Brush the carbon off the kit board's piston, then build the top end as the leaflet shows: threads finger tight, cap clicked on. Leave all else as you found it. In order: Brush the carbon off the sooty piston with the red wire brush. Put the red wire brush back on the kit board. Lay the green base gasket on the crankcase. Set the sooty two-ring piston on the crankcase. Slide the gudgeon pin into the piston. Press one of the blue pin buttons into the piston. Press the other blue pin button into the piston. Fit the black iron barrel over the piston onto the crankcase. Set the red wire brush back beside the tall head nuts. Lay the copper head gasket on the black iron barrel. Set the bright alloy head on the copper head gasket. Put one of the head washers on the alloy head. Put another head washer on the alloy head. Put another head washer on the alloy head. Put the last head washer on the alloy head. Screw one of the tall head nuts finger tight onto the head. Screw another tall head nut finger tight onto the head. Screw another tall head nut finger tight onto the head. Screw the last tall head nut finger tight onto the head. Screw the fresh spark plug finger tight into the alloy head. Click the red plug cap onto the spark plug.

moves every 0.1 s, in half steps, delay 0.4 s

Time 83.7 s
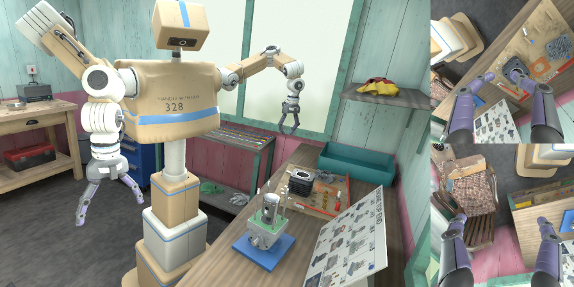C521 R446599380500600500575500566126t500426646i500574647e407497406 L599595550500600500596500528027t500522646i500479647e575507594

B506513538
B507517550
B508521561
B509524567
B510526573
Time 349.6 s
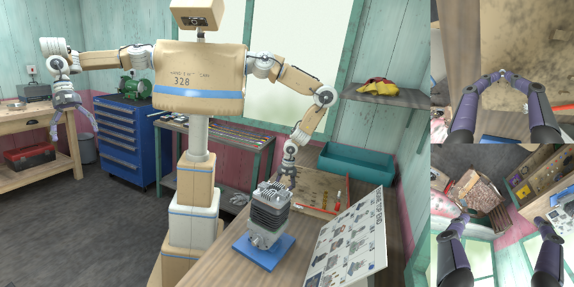C521 R384578456530589466594478525120t500432646i500568647e348525529 L599664519501600500596499471004t500511647i500491647e622542513

hold
L501498503
L501492503
L501482503
L500474500
L500472500
L499472502
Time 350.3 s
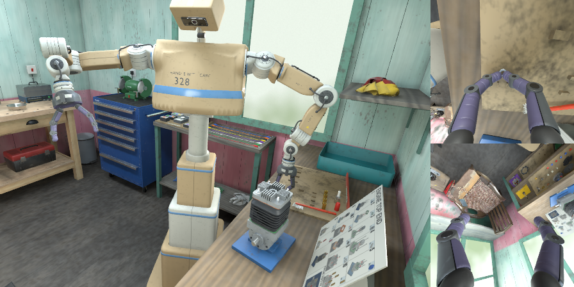C521 R384578456530589466594478525120t500432646i500568647e348525529 L598664519501600500596499471000t500508647i500492647e622542513

L499480504
L501490503
hold
hold
hold
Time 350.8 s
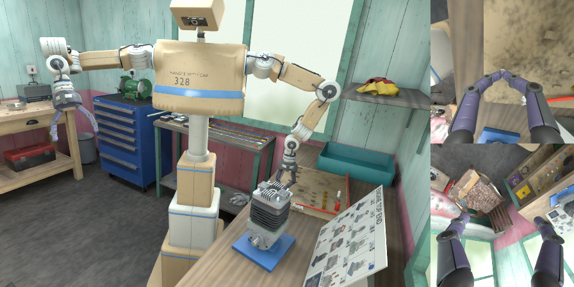C521 R384578456530589466594478525120t500432646i500568647e348525529 L598658518501600500596499471000t500508647i500492647e624537515

L495480490
L488460473500498500500
L481448451500494500500
L473440433502492501500
L470436424502492501500
L468434421500492500500
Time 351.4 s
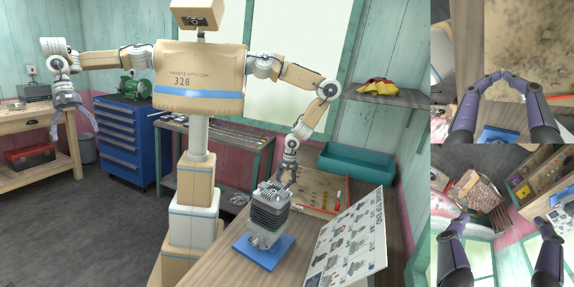C521 R384578456530589466594478525120t500432646i500568647e348525529 L598655517501600500596499471000t500508647i500492647e625535516

L469432419500490500500
L469432419500490500500
L469430419500490500500
L469432419501492498500
L468432417503492499500
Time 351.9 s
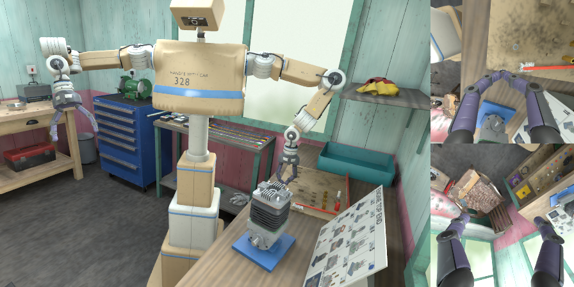C521 R384578456530589466594478525120t500432646i500568647e348525529 L591640499500600500597500477000t500508647i500492647e626528514

L467432419502490501500
L465430418500490500500e466476435
L467430419500492500500e459462430
L469432419501492498500e454446431
Re501504496 L467438419500490500500e449440435
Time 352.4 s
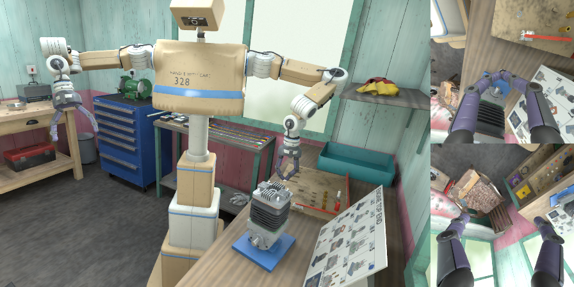C521 R384578456530589466594478525120t500432646i500568647e348525529 L583621477500600500599500485000t500508647i500492647e622526502

L465450412500490500500e438442436
L464468405498490499500e424458433
L462484402498490499500e420480438
L462494404498490499500e414498442
L465498407498490499500e409506447
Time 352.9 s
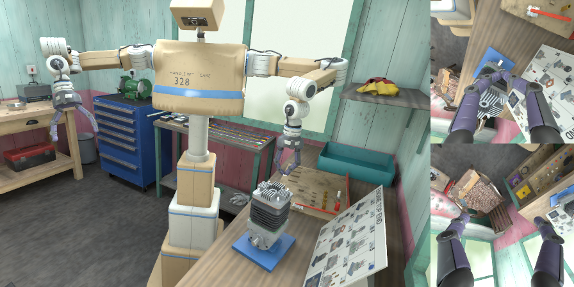C521 R384578456530589466594478525120t500432646i500568647e348525529 L573604454500600501600500494000t500508647i500492647e611514485

L466498416498490499500
L478506443498494499500
L488512468497496501500
L496510486
L503506497
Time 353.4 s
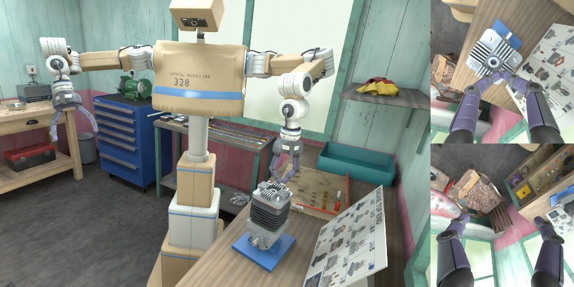C521 R384578456530589466594478525120t500432646i500568647e348526529 L563599427500600501600500504000t500508647i500492647e589509469

hold
L501498503500500500500
L501498504
hold
hold
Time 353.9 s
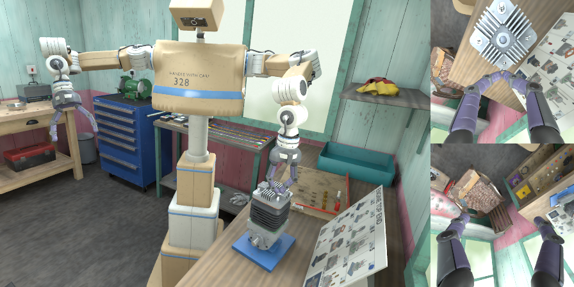C521 R384578456530589466594478525120t500432646i500568647e348525529 L559602417500600500600500508000t500508647i500492647e578512464

L504506508
L504514512
L504518514
L504516514
L503508510
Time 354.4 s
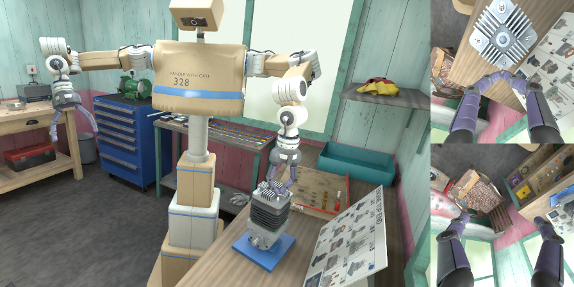C521 R384578456530589466594478525120t500432646i500568647e348525529 L559602417500600500600500508000t500508647i500492647e578512464

hold
hold
hold
hold
L504498506
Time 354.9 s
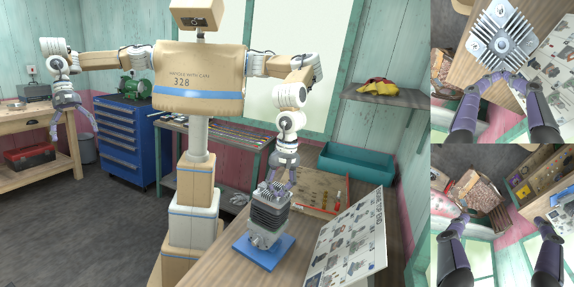C521 R384578456530589466594478525120t500432646i500568647e348525529 L560606419500600500600500508000t500508647i500492647e580514465

hold
hold
hold
L501498503498500499500
L500498500
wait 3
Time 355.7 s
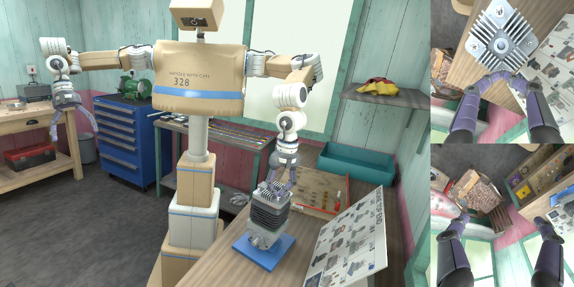C521 R384578456530589466594478525120t500432646i500568647e348525529 L560606420500600500600500508000t500508647i500492647e580514465

L502502505
L502508505
hold
hold
hold
Lt500495497i500508496
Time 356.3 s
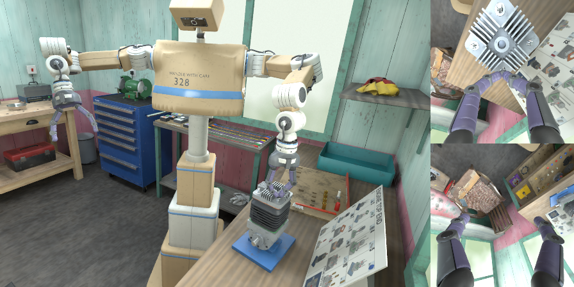C521 R384578456530589466594478525120t500432646i500568647e348525529 L560606419500600500600500508000t500508647i500492647e580514465

Lt500500499i500502498
Lt500505499i500496499
Lt500507500i500493500
Lt500507500
hold
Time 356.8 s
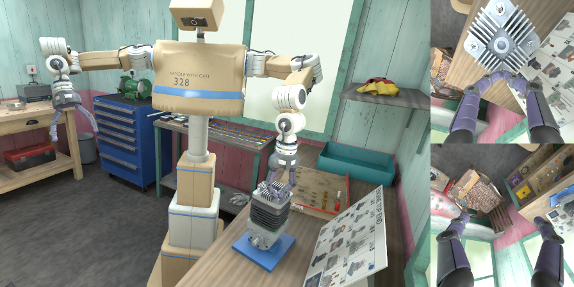C521 R384578456530589466594478525120t500432646i500568647e348525529 L560607419500600499600500508000t500508646i500492647e580515465

Lt500501500
Li500497500
L504488506i500497500
L510468508500498500500i500496500
L530464517500494500500i500499500
L560476534502490501500
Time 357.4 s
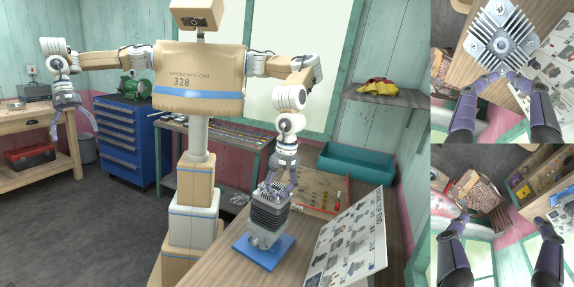C521 R384578456530589466594478525120t500432646i500568647e348525529 L560607419500600499600500508012t500515646i500487646e580515465

L585490547502486501500
L593496554500484500500
L589500559500484500500
L583506565500484500500
L577520570500484500500e561504555
